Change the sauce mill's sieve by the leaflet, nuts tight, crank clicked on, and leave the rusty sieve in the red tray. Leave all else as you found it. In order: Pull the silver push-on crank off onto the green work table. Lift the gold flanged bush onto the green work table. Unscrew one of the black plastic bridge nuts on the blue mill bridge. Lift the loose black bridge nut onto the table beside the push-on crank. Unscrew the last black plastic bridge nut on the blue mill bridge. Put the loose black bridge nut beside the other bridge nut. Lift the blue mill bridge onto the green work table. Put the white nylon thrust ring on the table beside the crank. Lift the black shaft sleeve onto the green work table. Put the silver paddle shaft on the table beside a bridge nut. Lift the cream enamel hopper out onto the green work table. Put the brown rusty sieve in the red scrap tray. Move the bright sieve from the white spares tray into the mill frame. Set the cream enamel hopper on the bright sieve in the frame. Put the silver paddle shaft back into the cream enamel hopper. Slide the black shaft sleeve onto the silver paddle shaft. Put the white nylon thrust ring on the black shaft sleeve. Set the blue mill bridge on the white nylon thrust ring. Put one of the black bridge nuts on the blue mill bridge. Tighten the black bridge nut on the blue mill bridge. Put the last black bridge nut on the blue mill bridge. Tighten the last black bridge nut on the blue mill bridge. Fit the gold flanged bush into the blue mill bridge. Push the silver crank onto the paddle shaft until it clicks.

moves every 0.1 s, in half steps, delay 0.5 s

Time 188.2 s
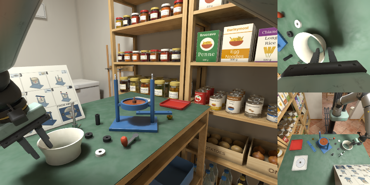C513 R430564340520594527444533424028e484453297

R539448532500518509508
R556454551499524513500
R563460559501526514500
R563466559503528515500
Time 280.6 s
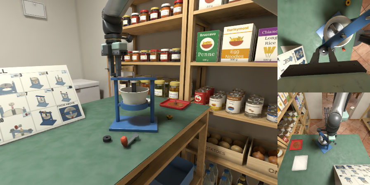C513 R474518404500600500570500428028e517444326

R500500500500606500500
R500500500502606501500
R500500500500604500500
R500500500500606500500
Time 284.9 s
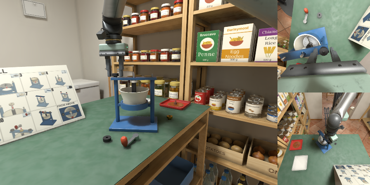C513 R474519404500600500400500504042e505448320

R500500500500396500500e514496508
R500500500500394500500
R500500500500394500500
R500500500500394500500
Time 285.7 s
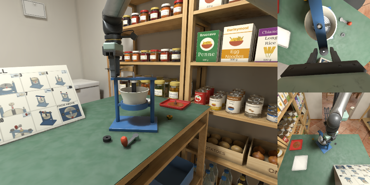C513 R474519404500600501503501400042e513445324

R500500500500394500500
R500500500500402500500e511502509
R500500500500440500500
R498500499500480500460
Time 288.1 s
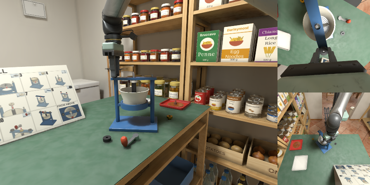C513 R474519404500600500456500410027e509446322

R500502500500606500500
R500502500500606500500
R500502500500604500500
R500502500500606500500
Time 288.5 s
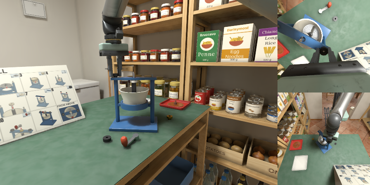C513 R474519404500600500408500461027e507447321

R500502500500606500500
R500502500500606500500
R500502500500606500500
R500502500500606500500e478520494
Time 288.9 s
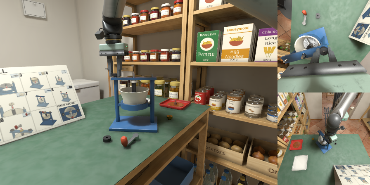C513 R474519404500600500413500550027e501450318

R500502500500606500500
R500502500500598500500
R500502500500560500500
hold
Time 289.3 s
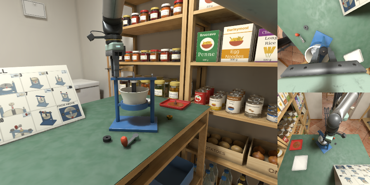C513 R474519404500600500468500595027e498452317

hold
hold
R500502500500500500515
hold
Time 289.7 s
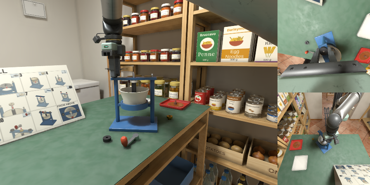C513 R474519404500600500550500587027e494455316

hold
hold
R500500500500476500500
R500500500500436500500
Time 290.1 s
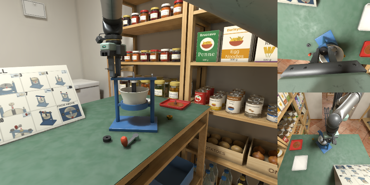C513 R474519404500600500553500585027e494455316

R502498501500408500500
R500498500500400500500
R498500499500400500500e511490504
R500500500500400500500
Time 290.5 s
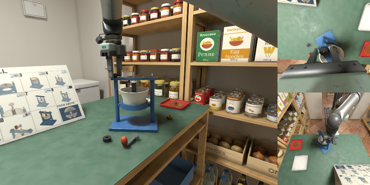C513 R474519404500600500550500586042e494456316

R500500500500400500500
R502500501500400500500
R500500500500400500500
R500500500500400500500
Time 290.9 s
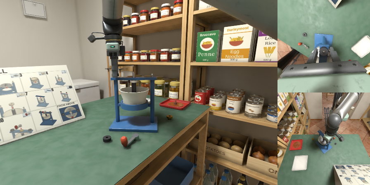C513 R474519404500600500474500597042e497452317

R500500500500400500500
R500498500500400500500e513492505
R500500500500400500500
R500502500500400500500
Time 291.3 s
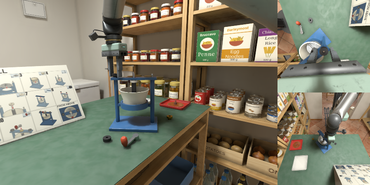C513 R474519404500600500419500559042e501450318

R502500501500400500500
R500498500500400500500
R498500499500400500500
R500500500500400500500
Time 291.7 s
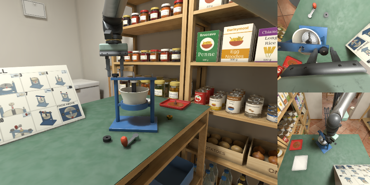C513 R474519404500600500403500476042e505447320

R500500500500400500500
R500500500500400500500
R500500500500400500500e511498504
R500500500500400500500
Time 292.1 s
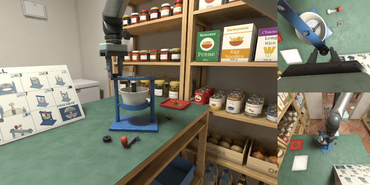C513 R474519404500600500448500415042e510446322

R500500500500400500500
R499500502500402500500
R500500500500424500500
R500500500500464500500
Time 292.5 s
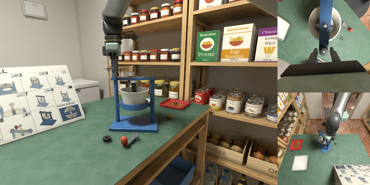C513 R474519404500600500522500403042e513445324

R500500500500492500460
R498500499500500500460
R498500499500500500473
hold
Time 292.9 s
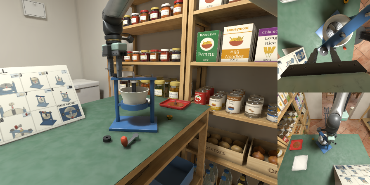C513 R474519404500600500577500436042e516445326

R498500499500524500500
R498500499500566500500
R498502499500592500500
R498502499502598501500
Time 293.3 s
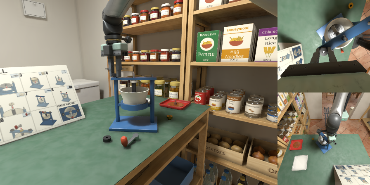C513 R474519404500600500582500443027e517445326

R498502499502600501500
R500502500502602501500
R500502500500600500500
R500502500500600500500e475506488
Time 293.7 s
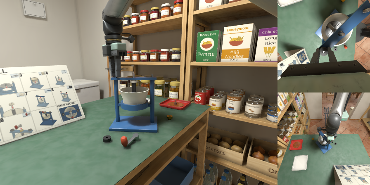C513 R474519404500600500552500414027e515445325

R499502502500602500500
R499502502501600498500
R499502502501600498500
R499502502501600498500
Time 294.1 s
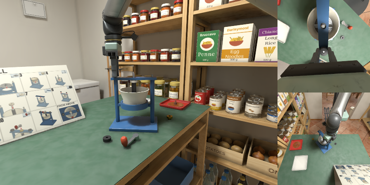C513 R474519404500600500478500403027e512445323

R499502502501600498500
R499502502501600498500
R501502503501600498500
R501502503501600498500
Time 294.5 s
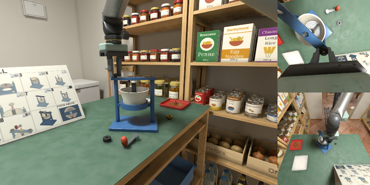C513 R474519404500600500416500446027e507447321

R502502501500600500500
R502502501500602500500e477516492
R502502501500600500500
R502502501498600499500
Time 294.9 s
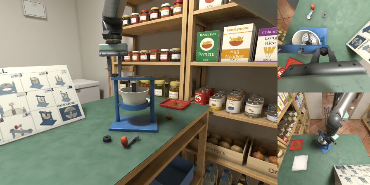C513 R474519404500600500401500511027e504448320

R502502501498600499500
R502502501498600499500
R502502501498600499500
R503502499500602500500
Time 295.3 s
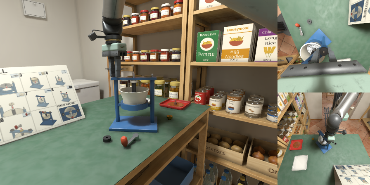C513 R474519404500600500437500577027e500450318

R503502499500580500500
R501502498498540499500
hold
hold
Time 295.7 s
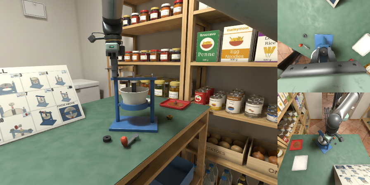C513 R473519404500600500517500598027e496454317

R501502498500506500515
hold
hold
hold
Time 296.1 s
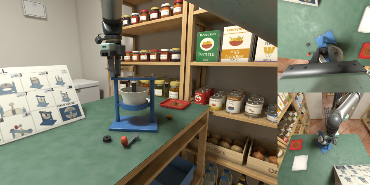C513 R474519404500600500549500587027e494455316

hold
hold
R502488501
R500474500500496500500e500496500
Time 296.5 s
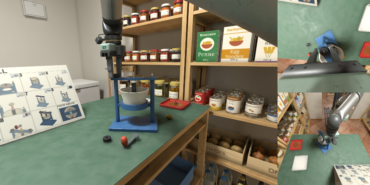C513 R474520404500600500551500586042e494455316

R498460492500484500500e502488492
R496454479500470500500
R493468455500454500500
R489494434500440500500
R486520428500430500500
